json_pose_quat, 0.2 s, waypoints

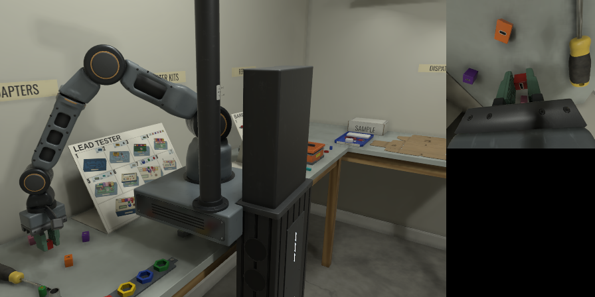R 346 361 48, 0 0 -100, 2 100 0, 23. Base. Camera -484 774 540, 52 -81 -28, -84 -54 -1
{"arm": {"position": [0.346, 0.361, 0.048], "rotation": [0.002, 0.010, 1.000, 0.001], "gripper": 0.023}, "base": [0.000, 0.000, 0.000]}

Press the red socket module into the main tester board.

{"arm": {"position": [0.347, 0.331, 0.088], "rotation": [-0.001, 0.028, 1.000, -0.002], "gripper": 0.000}}
